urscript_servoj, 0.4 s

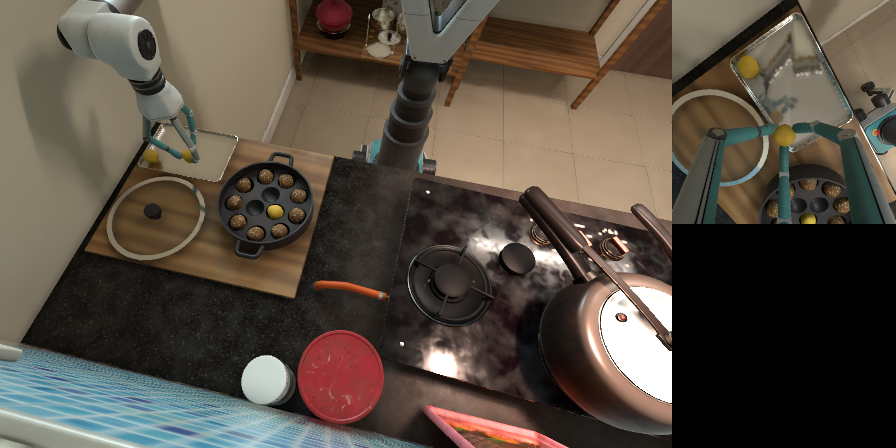R joints 79 91 -71 90 -90 93 66, 427 -568 87, 0 0 -100, -39 92 0, 29, tips 0 -20 199, 18 11 199, -18 11 199. Torso joints 294. Base. Camera 909 -160 759, -46 -4 -89, -13 99 2
servoj([1.3795, 1.5874, -1.2454, 1.5682, -1.5780, 1.6215, 1.1534])
rq_move(213)
set_thumb([0.000, -0.020, 0.199])
set_index([0.018, 0.011, 0.199])
set_middle([-0.018, 0.011, 0.199])
set_torso([0.294])
set_base([0.000, 0.000, 0.0000])

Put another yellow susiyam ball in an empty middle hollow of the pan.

servoj([1.4215, 1.4518, -1.2385, 1.7201, -1.5936, 1.6781, 1.4130])
rq_move(235)
set_thumb([0.000, -0.016, 0.198])
set_index([0.012, 0.007, 0.197])
set_middle([-0.013, 0.008, 0.198])
set_base([0.000, 0.000, -0.0002])
